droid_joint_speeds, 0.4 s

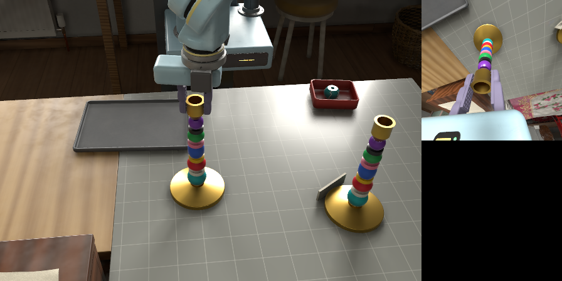R joints 2 49 -4 50 -27 97 -24, 717 -43 211, 0 0 -100, 19 98 0, 29. Torso joints 449. Camera 1293 -91 656, -74 8 -67, 10 100 0

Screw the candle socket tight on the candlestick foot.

[-0.12, 0.13, -0.44, -0.22, 0.28, 0.18, 1.82, 1.00, 0.000]
